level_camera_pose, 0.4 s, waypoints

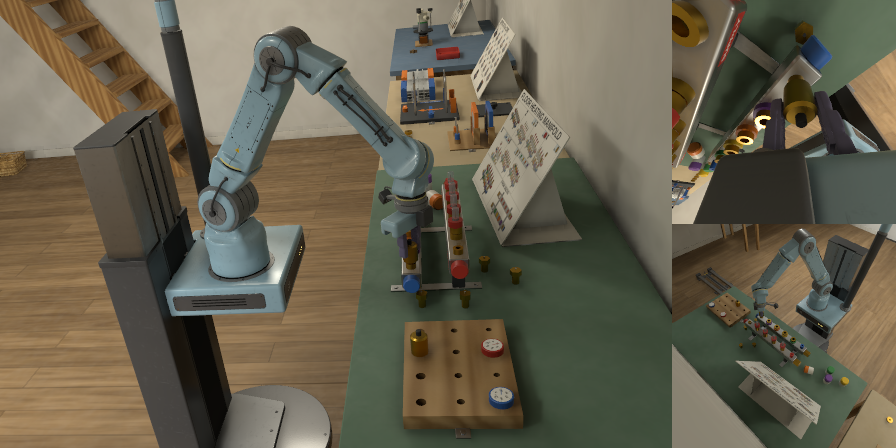R 92 648 1181, 0 100 0, -70 0 -71, 31. Base. Camera 1591, -5 44 90, 99 11 0
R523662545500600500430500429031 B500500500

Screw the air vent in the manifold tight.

R524663542499600501401499510001
